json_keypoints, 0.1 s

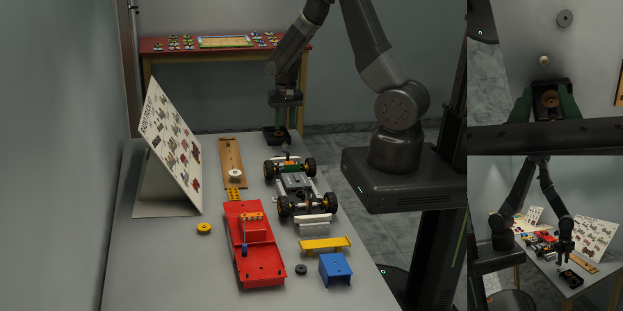R 304 -329 86, 0 0 -100, 100 0 0, 37. Base. Camera 673 1165 776, -11 -88 -47, -99 13 0
{"arm": {"points": [304.8, -328.9, 205.6, 276.0, -329.1, 85.8, 332.5, -328.9, 85.5]}, "base": [0.0, 0.0, 0.000]}

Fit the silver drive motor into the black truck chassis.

{"arm": {"points": [301.9, -299.9, 201.7, 273.1, -299.7, 81.8, 329.7, -299.5, 81.6]}, "base": [0.0, -0.1, 0.000]}
